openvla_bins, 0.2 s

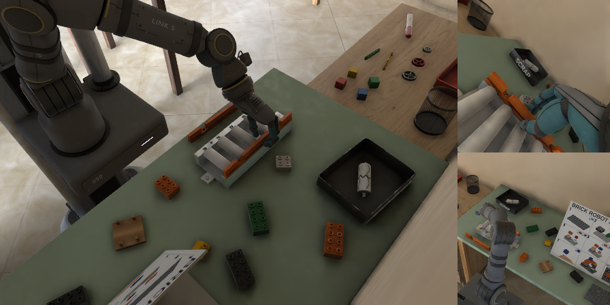R 73 -34 772, 6 64 77, 75 48 -45, 20, tips 13 22 105, 18 55 105, 5 56 106. Base. Camera 658, -5 -60 -80

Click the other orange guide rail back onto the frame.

128 128 128 128 128 128 68 128 128 128 128 128 128 127 129 128 128 128 128
